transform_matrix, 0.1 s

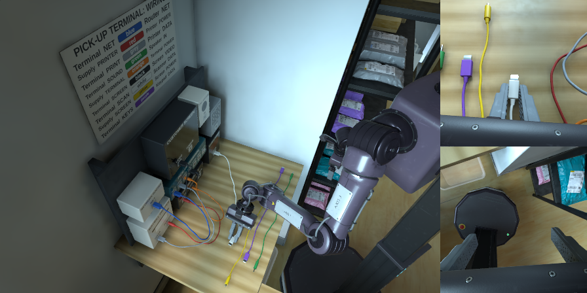R 263 -20 109, 2 -17 -99, 35 -92 16, 110. L 250 515 21, -27 51 -82, 88 48 0, 15. Base. Camera -182 835 1110, 59 -35 -73, -51 -86 0
right matrix: 0.935 0.354 0.020 0.263 0.352 -0.921 -0.166 -0.020 -0.040 0.163 -0.986 0.109; gripper: 0.110
left matrix: -0.395 0.877 -0.274 0.250 0.716 0.481 0.506 0.515 0.576 0.004 -0.817 0.021; gripper: 0.015
base: 0.000 0.000 0.000

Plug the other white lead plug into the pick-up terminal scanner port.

right matrix: 0.935 0.353 0.021 0.263 0.352 -0.921 -0.166 -0.020 -0.040 0.162 -0.986 0.109
left matrix: -0.328 0.917 -0.227 0.246 0.744 0.399 0.536 0.508 0.582 0.007 -0.813 0.036; gripper: 0.000
